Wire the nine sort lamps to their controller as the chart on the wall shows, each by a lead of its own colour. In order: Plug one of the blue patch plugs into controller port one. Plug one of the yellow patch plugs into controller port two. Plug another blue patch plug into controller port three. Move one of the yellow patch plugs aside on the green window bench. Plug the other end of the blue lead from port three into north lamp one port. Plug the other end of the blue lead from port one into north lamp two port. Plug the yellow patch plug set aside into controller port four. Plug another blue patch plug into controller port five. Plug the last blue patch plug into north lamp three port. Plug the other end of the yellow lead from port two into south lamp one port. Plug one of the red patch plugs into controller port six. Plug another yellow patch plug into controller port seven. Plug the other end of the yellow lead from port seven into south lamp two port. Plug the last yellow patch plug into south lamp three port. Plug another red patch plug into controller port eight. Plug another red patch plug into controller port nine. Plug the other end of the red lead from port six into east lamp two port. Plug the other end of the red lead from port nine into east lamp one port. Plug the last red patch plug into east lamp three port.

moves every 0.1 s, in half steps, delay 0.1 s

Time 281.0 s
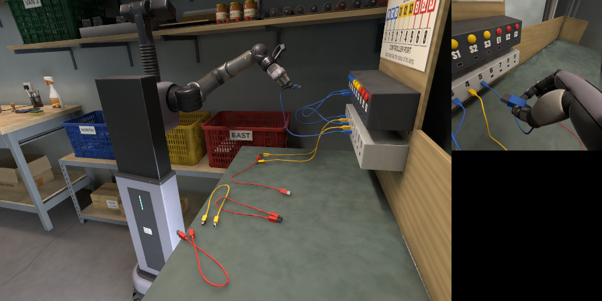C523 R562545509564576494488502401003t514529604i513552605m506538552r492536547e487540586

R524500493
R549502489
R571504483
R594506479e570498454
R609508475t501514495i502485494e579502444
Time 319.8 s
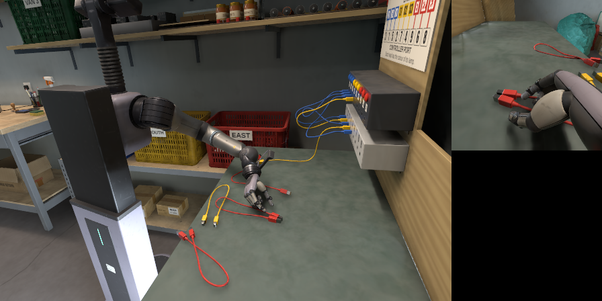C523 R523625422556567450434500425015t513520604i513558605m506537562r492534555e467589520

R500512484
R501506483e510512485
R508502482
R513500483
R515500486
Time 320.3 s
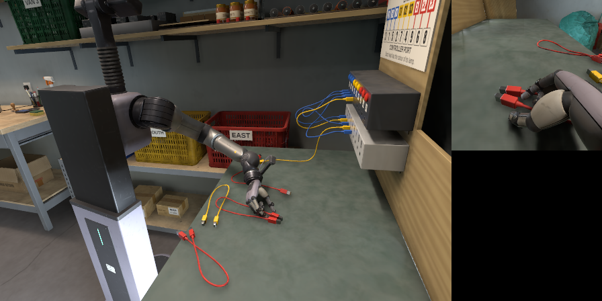C523 R524628419556567451434500425015t513520604i513558605m506537562r492534555e469591517

R513500490
hold
hold
hold
hold
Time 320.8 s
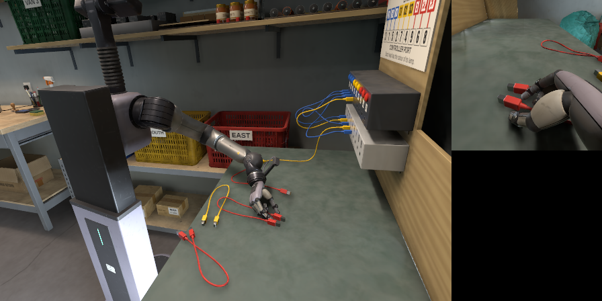C523 R526628417556567451434500425015t513520604i513558605m506537562r492534555e471591516

hold
R502500496t499504500i500498500
R509500495t499511500i500490501
Rt500506499i501495499
R505498497t501516495i502485495m500500498r500500498
R502498499t503526489i505475488m500500497
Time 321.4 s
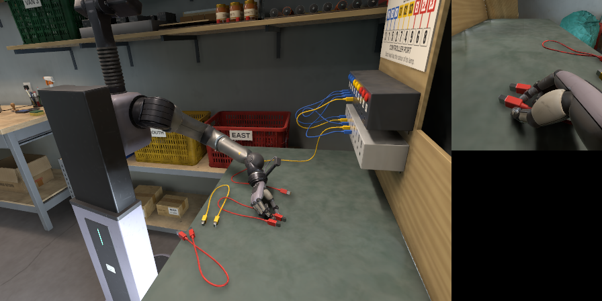C523 R527628416556567451434500425003t513528604i514551604m506537562r492534555e472591515

R500490500t502520493i503482493r500500497
R498470501t500511497i501490497m500500497
R498448501m500500497r500500498e510478508
R498438501i501490497r500500498e512474509
R499442498m500500497r500500498e511476507
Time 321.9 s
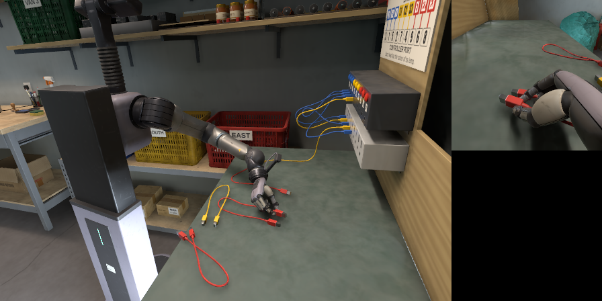C523 R528621416556567451434500425001t513530604i513550605m506537557r492534551e473588516

R497462499
Rm500500498r500500498
Ri501489496m500500498r500501498
hold
hold
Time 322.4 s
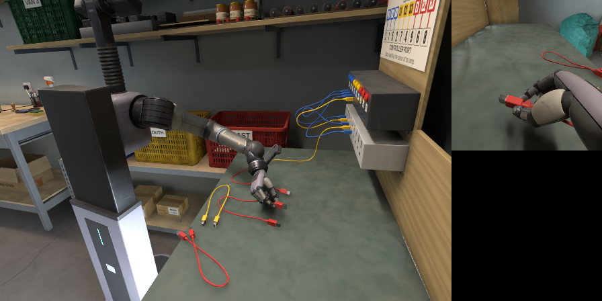C523 R527617416556567451434500425001t513530604i513550605m506537554r492534548e474586517

Rm500501499r500501499
R498490501
R499478503
R501456502502500499500
R501430502505502497500e518464510
R501406502511502491500e529440510
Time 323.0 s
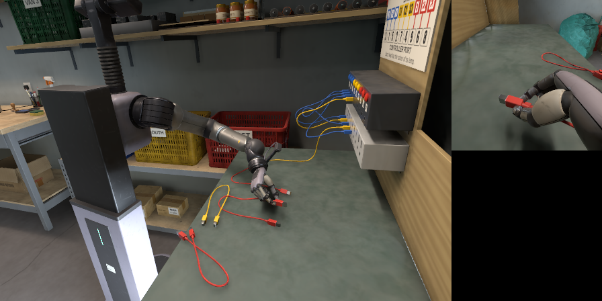C523 R528612417556567451434501425002t513530604i513550605m506538553r492535547e476583518

R500386504519502484500e535418512
R500374504529500474500e541390511
R499370503538500466500e546370499
R498370501545502459500t502514495i502486495r500501499e544360488
R498370501549502457500t502512496i502488496e536356479
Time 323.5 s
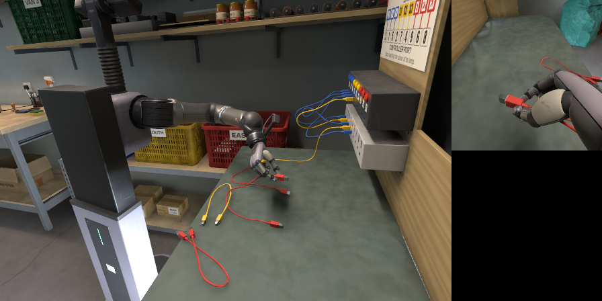C523 R529588418566565463435525428002t512530604i513550605m506538553r492535547e484560520

R496370505550500454500t502511496i502489496e523358472
R493368509550500454500t502512496i502488496e511364468
R490366515548498455500t502515495i503485494e497370467
R487364522547498458500t501513496i502487495e484380470
R484364528545496459500t501512496e470386473
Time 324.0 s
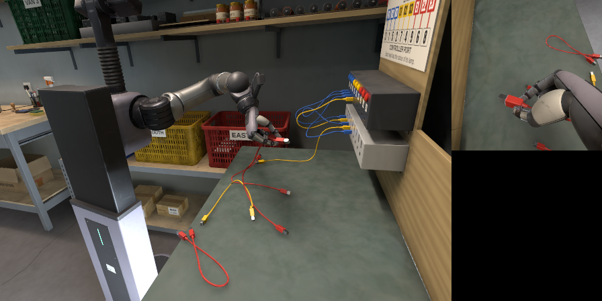C523 R529560420585550484450567445001t513530604i514550605m506538553r492536547e486531514

R482364532543496463500t502514495i502485494e461396477
R479364536541496464500t502517493i503482493e455406478
R479366536539494468500t503520491i504480491e452416477
R481372535534494471500t503522490i504478490e453426479
R483384531528494476500t504524488i505475487e449434481
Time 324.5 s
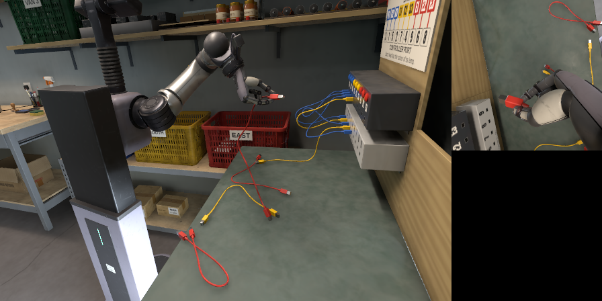C523 R526531428596528499473591469001t512531604i513550605m506538553r492536547e477512509

R488404526522494482500e444438484
R489430521516494488500t503517493i503482492e441446486
R492454514511496491500t501509497i501489496m500500499e452460489
Rt502509497e471478494
Rt501511497i499488496
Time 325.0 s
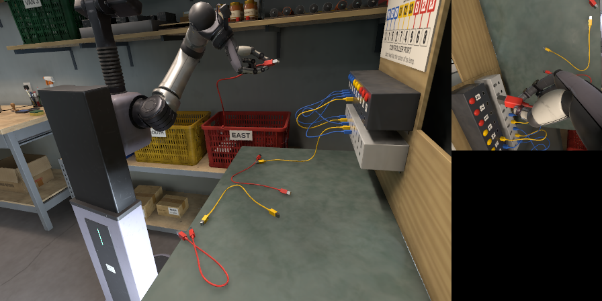C523 R523514432598517506484597482001t512530604i515551605m506538553r492536547e467502506

hold
hold
hold
hold
hold
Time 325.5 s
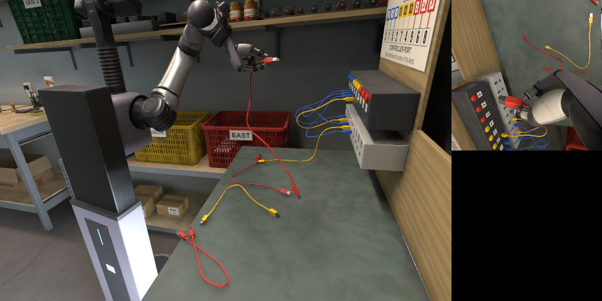C523 R524514432598517506485597482001t512530604i513551605m506538552r492536547e466501506

hold
hold
hold
hold
hold
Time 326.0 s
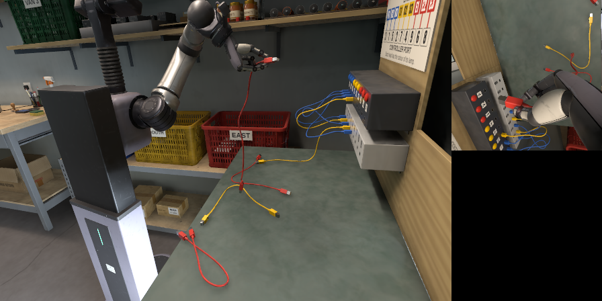C523 R524514432598517506485597482001t512530604i513551605m506538552r492536547e466501506

hold
hold
hold
hold
R499494510502500499500
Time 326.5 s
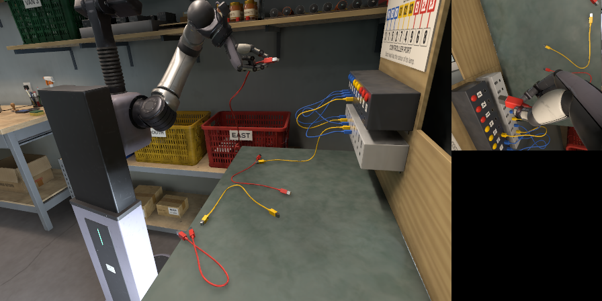C523 R524514432598517506485597482001t512530604i513551605m506538552r492536547e466501506

R503486524505498497500e476492507
R510476548510496494500e460488515
R517470569514494492500
R525468592517492490500
R532474609520488491500
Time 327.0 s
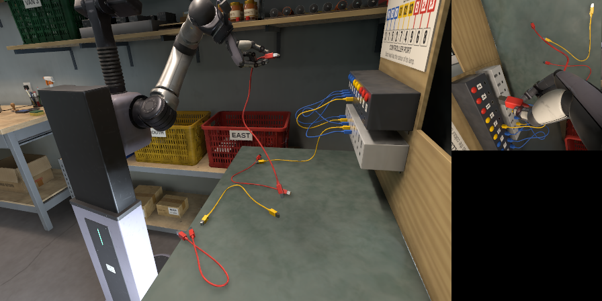C523 R526510441599513509488599487001t512530604i513551605m506538552r492536547e460501510

R537490618522488489500e472526542
R538510615521488492500e478534545
R534538601518490494500e489544548
R526560582514490496500m500500501e495548547
R518576557510494497500t502513495i502486495e500546539
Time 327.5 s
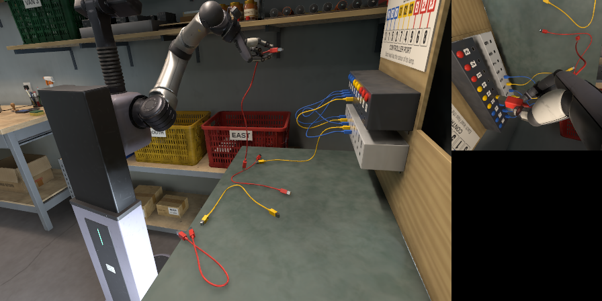C523 R534511464598505518495600501001t512530604i513551605m506538552r492536547e455508520

R509580534506496499500t502512496i502487496e499540531
R503572517504498500500e501530521
R500560507e504522514
R497546502
R497536499
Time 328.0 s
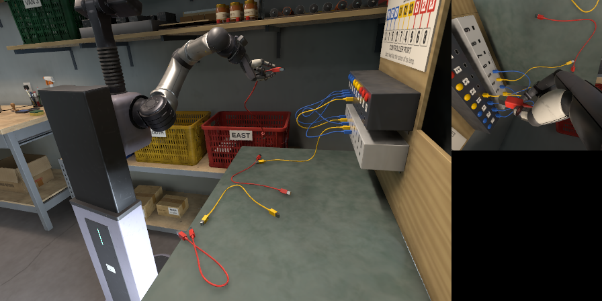C523 R536526470598503521496600505001t512531604i513551606m506538553r492536547e456514524

R496530500t502510497i502489496
R497526499
R498526501
R500528500
R510532501
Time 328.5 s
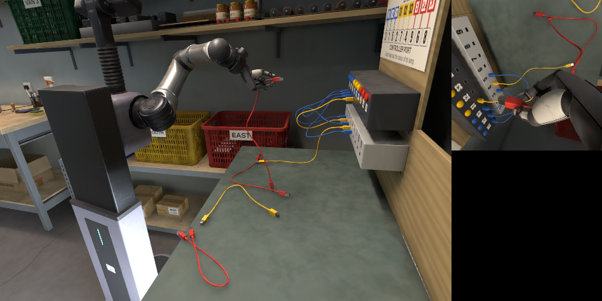C523 R536533470598503521495600505001t511530604i513551605m506538553r492536547e456516525

R523536500e526516501
R547542498e542520496
R567548495e550512487
R585556494
R592562494t502513496i502487496
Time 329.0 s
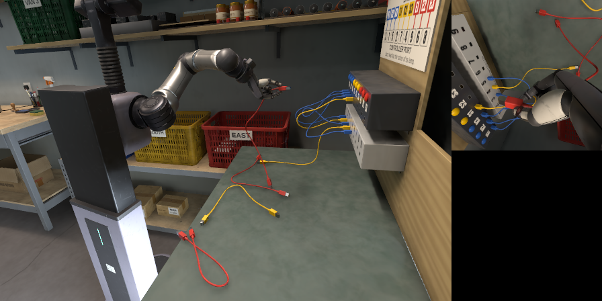C523 R545542469598504521495600505001t511530604i513551605m506538553r492536547e464519524

R592572494t503515494i503485494
R586580496t503518493i503482493e566536477
R577590496t503519493i503480492e563546481
R568598497t503520492i502479491e560554480
R563602497t504522490i503477489e556556481
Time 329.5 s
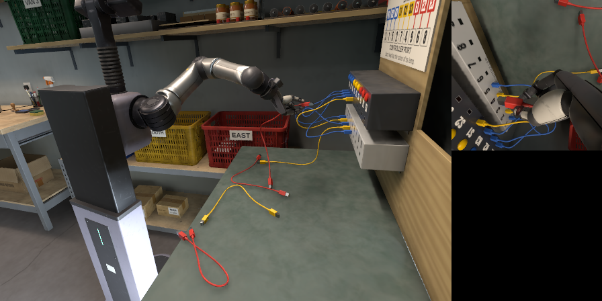C523 R563558468598504521495600505001t511531604i513550605m506538553r492536547e478526519

R562604498t504521491i504478490e552558478
R563600500t504520492i504480491e548554476
R563590500t504519492e546554472
R566570501i503481492
R566550501t503518493
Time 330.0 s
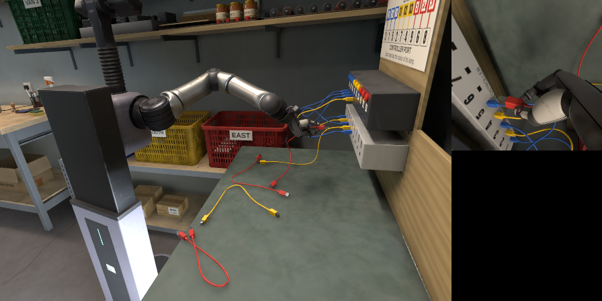C523 R577580468598504521495600505001t511531604i513550605m506538553r492536547e488537514

R564528502
R558514503i503482493
R543504502t503517493e521516476
R529500502t503515495i503485495e512514486
Rt502509497i502490497
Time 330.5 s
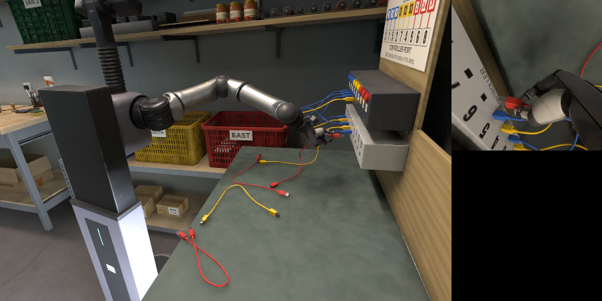C523 R590585468598504521495600505001t511531604i513551606m506538553r492536547e494541508

R505496501t502507498i502492497
Rr500500501
Rm500500501
R497498499t502509497i501490497
Rt502511496i501488496
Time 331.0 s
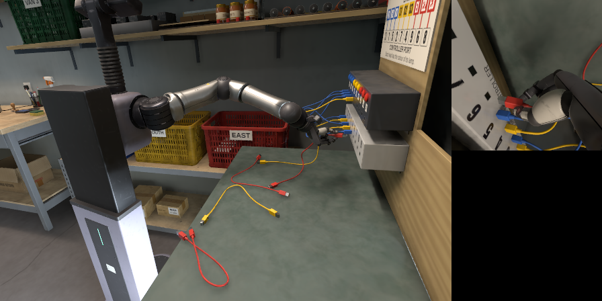C523 R592585469598504521495600505002t511530604i514551605m506538553r492536547e494542507

Rt502512496i501487496
Rm500500499
R497496499
Rr500500499
hold
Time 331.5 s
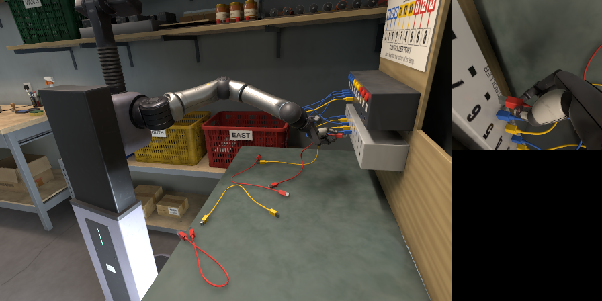C523 R591585468598504521495600505001t511530604i513551606m506538553r492536547e494542507

R497498499t502511497i502488496
Rt502510497i502489496
hold
R497498499t502510497i502490497
hold
hold
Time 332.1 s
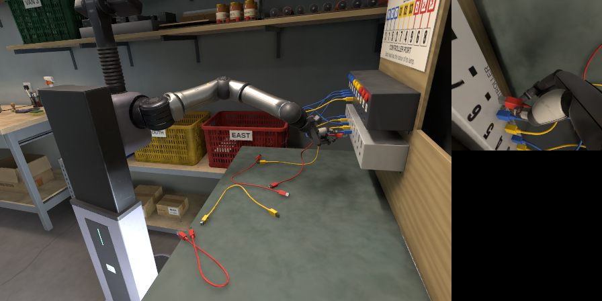C523 R591585468598504521495600505002t511530604i514551606m506538553r492536547e494542507

Rt502509497i501490497
hold
Rr500500501
Rt501508498i501491497
Rm500500501
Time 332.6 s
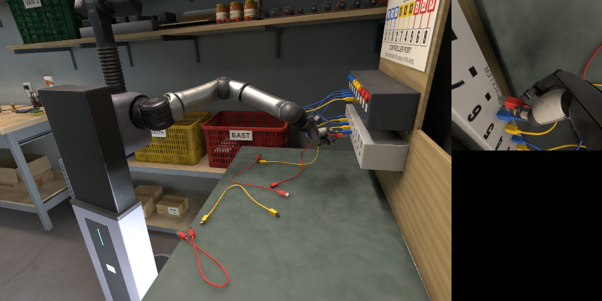C523 R591585468598504521495600505002t511530604i514551606m506538553r492536547e494542507

hold
hold
hold
hold
Rt502508498i501492498r500499501
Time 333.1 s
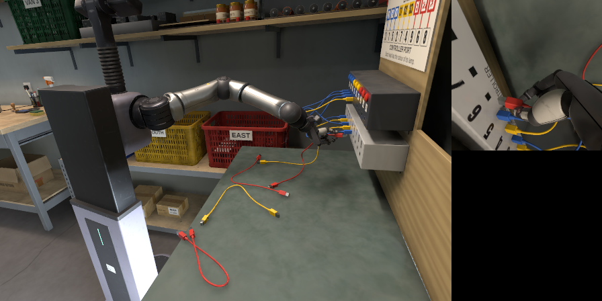C523 R591585468598504521495600505002t511530605i514550606m506538554r492536547e494542507

Rm500500501
Ri501493498
Rt501506498
Ri501494498m499499501r500500501
Rt501505498m499499502
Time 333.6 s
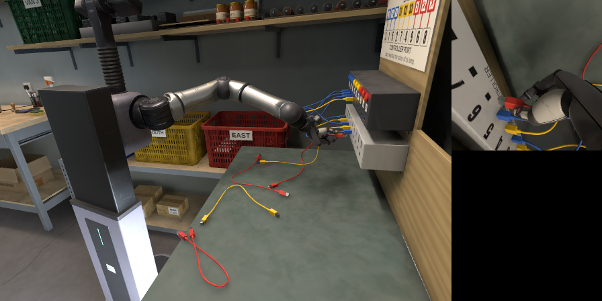C523 R591585468598504521495600505002t511529605i514551606m506538554r492535548e494542507

Rr500499502
Rt501507498i500492498m500500501
Rt502510497i501491497r499500500
Rt502511497i501490497m500501498r500501498
hold
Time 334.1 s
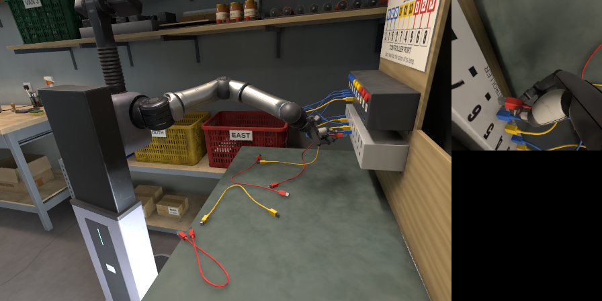C523 R591585468598504521495600505001t511530604i513550606m505537556r491535550e494542507

Rm500500498r500501498
Rt501509498m500500498
Ri501491497
Rt501508498
Rt502507498i501492498m500500501
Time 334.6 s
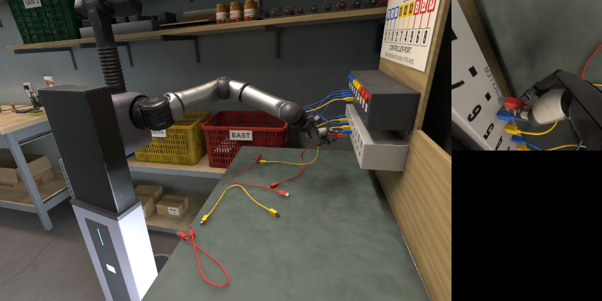C523 R591585468598504521495600505002t511530605i513550606m505538553r491536548e494542507

Rt502506498i501494498m500500502r500499501
Rt502505498r500499502
Rm500499502
Rt501506498m500499502r500500502
Rt501509498i501492498
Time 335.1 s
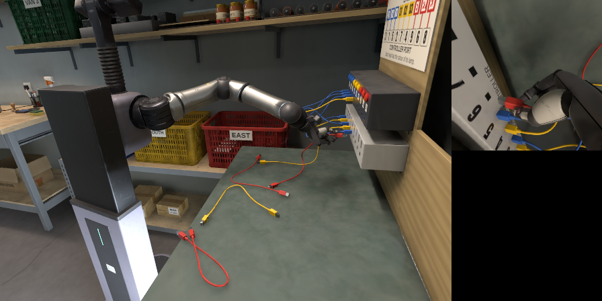C523 R591585468598504521495600505002t511529604i513550606m505537555r491535549e494542507

Rt502511497i502490497m500501500r500500499
Rt502512496i502489496m500501498
Rt502510497r500501498
Ri501490497m500500498r500501498
Rt502509497
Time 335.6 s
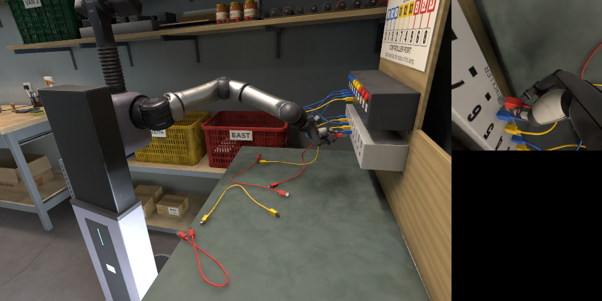C523 R591585468598504521495600505001t511530604i514550605m505538554r491536548e494542507

R499498498m500500499
R506498494505496501500
R513496487509494504500t501508498i501491497
R519496484512492505500
R519496484512494505500
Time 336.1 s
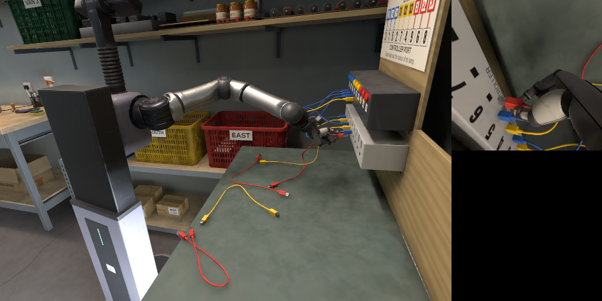C523 R593585467597504523494599508002t511529604i513550606m505537553r491536547e496541503

R513496490i501492498m500500501r500500501
R509498495t502508498i501493498
R504498500r500499501
R503498501t502506499i501493498m500500501r500499501
R502498503i501494498r500499501
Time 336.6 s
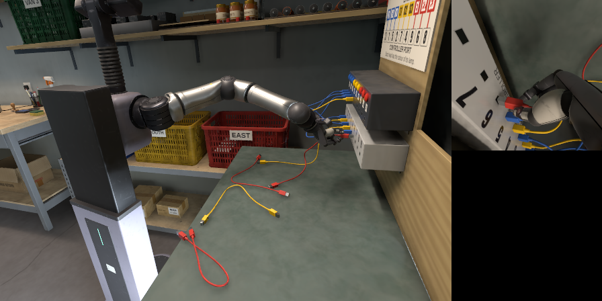C523 R596585466597505525492599512002t511529605i513551606m505537554r491536548e498541499

R502498503t501505499m500500502r500500502
Rr500500502
R502498499500496500500
R499498494500484500500m500500501
R497498488500472500500e519506458
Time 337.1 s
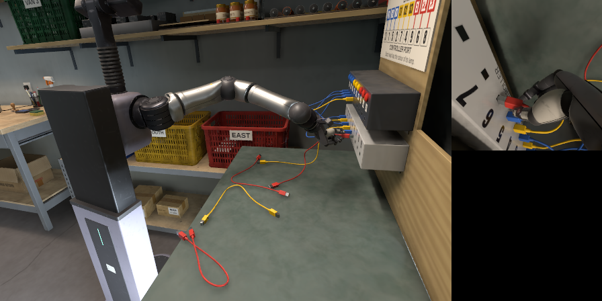C523 R597585466596505526492599512002t511529605i513551606m505537556r491535550e499541498

R496496481502464499500e524512446
R498496480502464499500
R500496484500474500500
R501498490500484500500
hold
